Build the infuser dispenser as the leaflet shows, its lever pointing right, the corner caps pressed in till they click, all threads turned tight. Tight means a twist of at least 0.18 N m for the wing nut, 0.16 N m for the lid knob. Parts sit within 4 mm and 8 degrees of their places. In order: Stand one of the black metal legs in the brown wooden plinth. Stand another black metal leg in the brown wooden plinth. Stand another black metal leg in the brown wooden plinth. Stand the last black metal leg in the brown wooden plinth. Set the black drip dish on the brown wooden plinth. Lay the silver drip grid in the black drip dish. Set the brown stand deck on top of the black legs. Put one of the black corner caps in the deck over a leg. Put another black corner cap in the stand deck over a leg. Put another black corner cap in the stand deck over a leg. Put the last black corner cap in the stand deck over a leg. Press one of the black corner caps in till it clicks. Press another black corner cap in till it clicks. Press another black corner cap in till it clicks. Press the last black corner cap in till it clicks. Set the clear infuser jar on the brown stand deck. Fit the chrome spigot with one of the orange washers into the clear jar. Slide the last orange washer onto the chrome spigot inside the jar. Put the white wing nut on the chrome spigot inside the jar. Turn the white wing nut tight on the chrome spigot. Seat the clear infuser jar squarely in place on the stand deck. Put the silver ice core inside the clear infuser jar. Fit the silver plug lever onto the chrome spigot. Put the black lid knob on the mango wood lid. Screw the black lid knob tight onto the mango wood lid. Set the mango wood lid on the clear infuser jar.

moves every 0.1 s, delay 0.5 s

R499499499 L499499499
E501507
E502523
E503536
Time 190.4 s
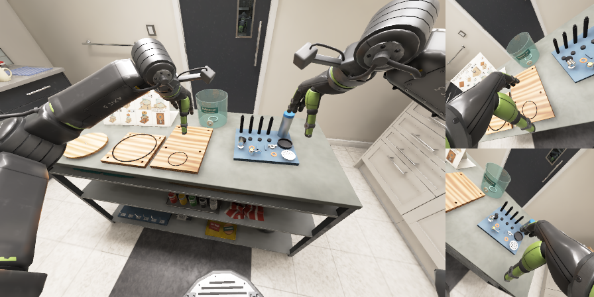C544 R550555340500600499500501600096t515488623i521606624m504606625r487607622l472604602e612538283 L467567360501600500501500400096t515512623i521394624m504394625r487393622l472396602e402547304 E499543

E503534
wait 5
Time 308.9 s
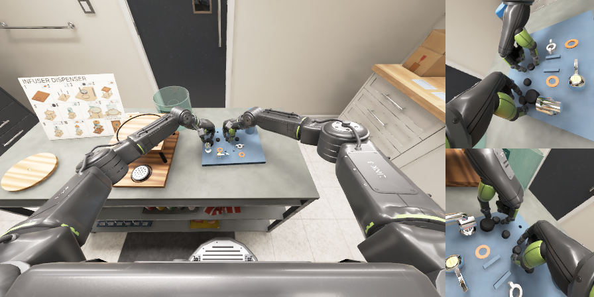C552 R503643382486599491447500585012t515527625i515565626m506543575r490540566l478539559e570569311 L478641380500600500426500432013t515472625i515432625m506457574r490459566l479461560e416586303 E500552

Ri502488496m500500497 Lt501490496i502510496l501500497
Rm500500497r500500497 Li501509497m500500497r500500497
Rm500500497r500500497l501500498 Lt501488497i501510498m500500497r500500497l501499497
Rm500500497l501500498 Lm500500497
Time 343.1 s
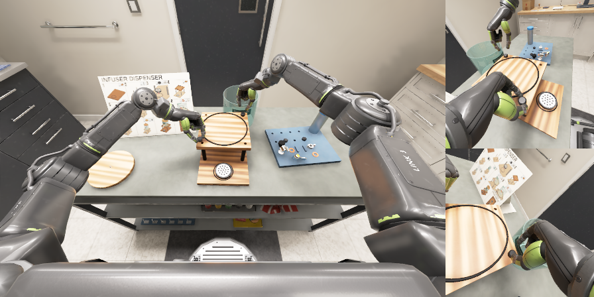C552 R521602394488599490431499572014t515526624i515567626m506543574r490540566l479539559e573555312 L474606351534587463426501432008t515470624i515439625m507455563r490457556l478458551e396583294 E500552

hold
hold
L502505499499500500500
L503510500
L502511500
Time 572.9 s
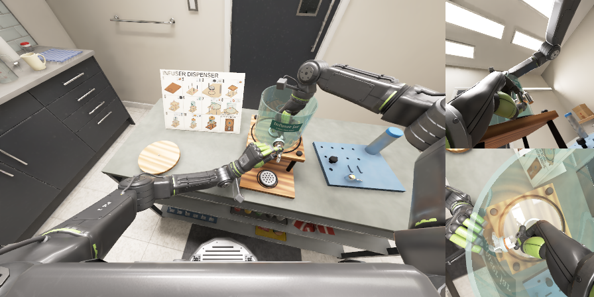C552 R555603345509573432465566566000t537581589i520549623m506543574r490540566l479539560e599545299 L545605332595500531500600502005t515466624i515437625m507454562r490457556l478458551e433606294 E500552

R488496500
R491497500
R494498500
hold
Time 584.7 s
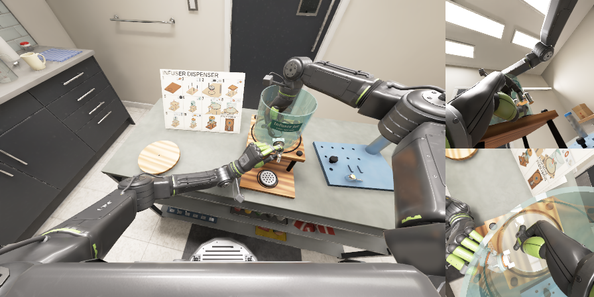C552 R547604353511573433463566565000t537582588i520547622m506543574r490540566l479539560e590546305 L545605332595500531500600502026t515480624i515424625m507454565r490458559l478460553e433606294 E500552

R504491499 L492499497
R507487498 L488498495r500501501
R510483499501498500500 L486498494r500501501
R509478500502494502500 L485499494
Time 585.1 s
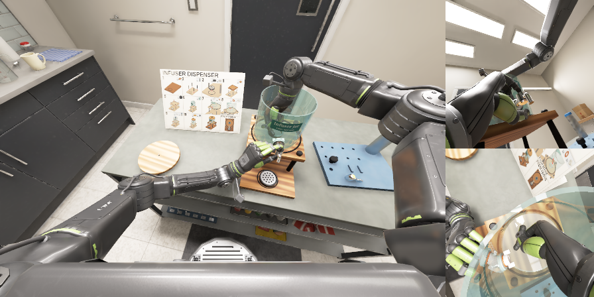C552 R547604353511573433463566565000t537582588i520547622m506543574r490540566l479539560e590546305 L545605332595500531500600502027t515482624i515424625m507456573r490459564l479461558e433606294 E500552

R506474502502489504500e499490499 L485499494500500501500r500500501
R504474503503486505500e498489499 L485499491499500503500
R502475503504485506500 L486499488498500505500
R501475503504485506500 L489499487497500507500
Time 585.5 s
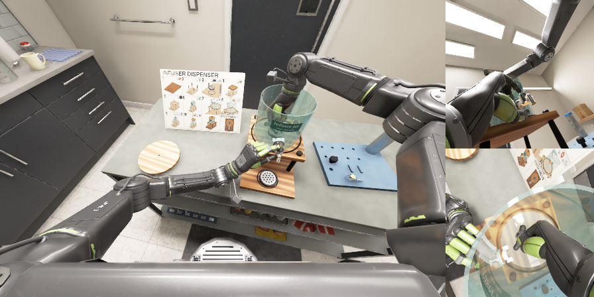C552 R550599353512573433462565565000t537582588i520547622m506543574r490540566l479539560e592544304 L541605330595500531499600502026t515482624i515424625m507457574r490460565l478461559e428606293 E500552

R501475503504484506500 L494499486496500509500
R501475502503484505500 L496500483496499512500
R500475501503484505500 L496500482495499514500
R499475501504485506500 L496500481495499514500
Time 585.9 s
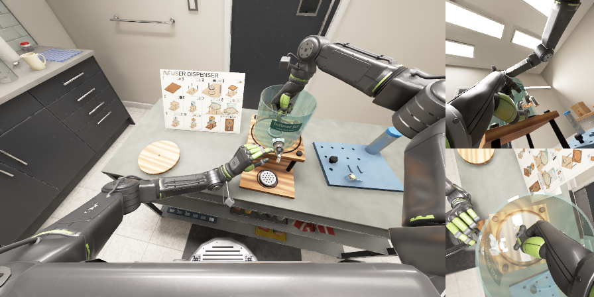C552 R553588355519578441443558559000t537582588i520547622m506543574r490540566l479539560e592540303 L534606327595506532494600499026t515482624i515424625m507457574r490460566l478461559e420605291 E500552

R500475500504485506500 L496500481495499514500
R501474500504484506500 L497500481495500515500
R501474500504484506500 L499498480495500514500
R500477500503486505500 L500497480496501513500
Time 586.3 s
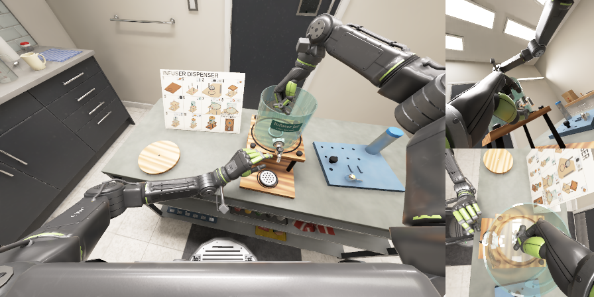C552 R554579357525582449428551548000t537582588i520547622m506543574r490540566l479539560e590537304 L533607321592523532478597493026t515482624i515424625m507457574r490460566l478461559e411605287 E500552

R500479500503487504500e490489502 L498499482496501512500e533541435
R500479500503489504500 L496501486496499512500
R500479500502492503500 L496503489497498510500
R500484500501495502500 L497502493498499507500
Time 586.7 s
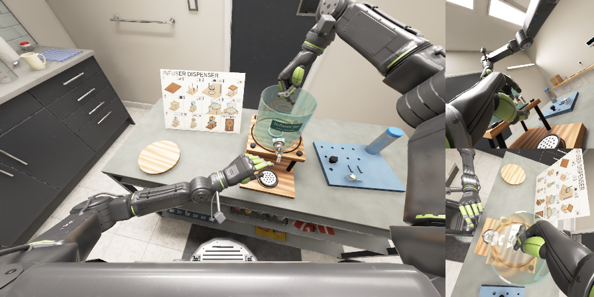C552 R555569358527588460415541532000t537582588i520547622m506543574r490540566l479539560e589534304 L532608313585544530458590486026t515482624i515424625m507457574r490460566l478461559e409613274 E500552

R499492500 L498500497
L499499499499500501500
hold
hold
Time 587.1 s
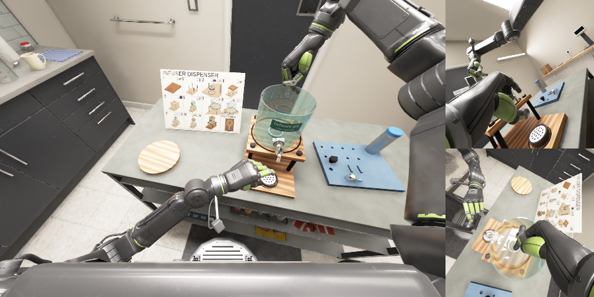C552 R555559359528591469408534519000t537582588i520547622m506543574r490540566l479539560e585530305 L530609307575560527443580480026t515482624i515424625m507457574r490460566l478461559e420626252 E500552

hold
hold
R499499498
R500499498 L500499499
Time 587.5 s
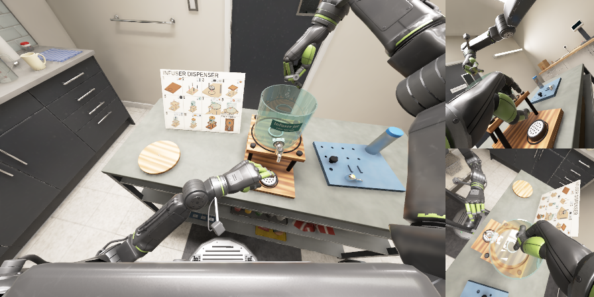C552 R555558359528591469408534518000t537582588i520547622m506543574r490540566l479539560e584529305 L530609306574562527442579479026t515482624i515424625m507457574r490460566l478461559e422626251 E500552

hold
hold
hold
Lt500501500i500499500m500500501
Lt500507501i501491501m499499511
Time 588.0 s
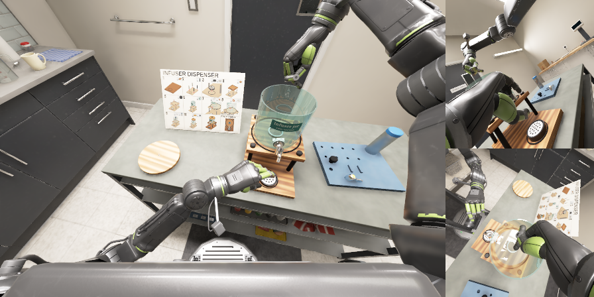C552 R555558359528591469408534518000t537582588i520547622m506543574r490540566l479539560e585529305 L530609306574562527442579479026t515482624i515424625m507457574r490460566l478461559e422626251 E500552

Lt500518502i504481502m498485535
Lt500526499i507475499m499463546
Lt500523498m501442538
Li505490497m502457518
Lm501473502
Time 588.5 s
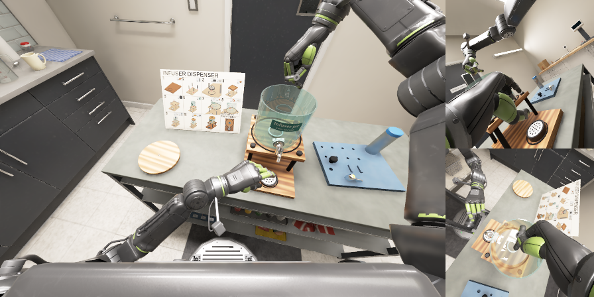C552 R555558359528591469408534518000t537582588i520547622m506543574r490540566l479539560e585529305 L530609306574562526442579479033t515485625i516419626m506457581r490460566l478461559e422626251 E500552

Lm500488499
Lm500493499
Rt499500501i500504502
Rt498489516i501518505m499501511
